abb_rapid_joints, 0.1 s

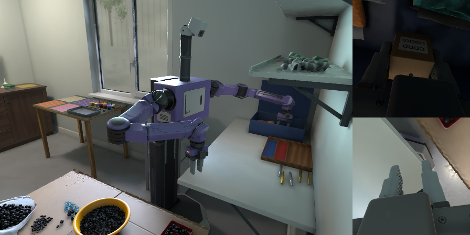R joints 43 77 125 139 -71 -108 112, 343 -254 91, 1 0 -100, -32 -95 0, 30. L joints 63 76 109 56 -56 -98 111, 463 643 61, 1 -9 -100, 98 21 -1, 54. Torso joints 748. Base. Camera 841 -969 651, -62 71 -33, 75 66 2
T_ROB_R: MoveAbsJ [42.8,77.3,124.7,138.7,-70.6,-108.4,111.5], vmax, fine, tool0;
T_ROB_R: g_MoveTo 30.1;
T_ROB_L: MoveAbsJ [62.6,75.7,109.0,56.4,-56.2,-97.5,110.6], vmax, fine, tool0;
T_ROB_L: g_MoveTo 53.9;
Set_torso [748.5];
Set_base [0.0,0.0,0.0];

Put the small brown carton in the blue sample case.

T_ROB_L: MoveAbsJ [60.9,74.9,109.7,55.6,-56.9,-95.8,109.5], vmax, fine, tool0;
T_ROB_L: g_MoveTo 52.3;
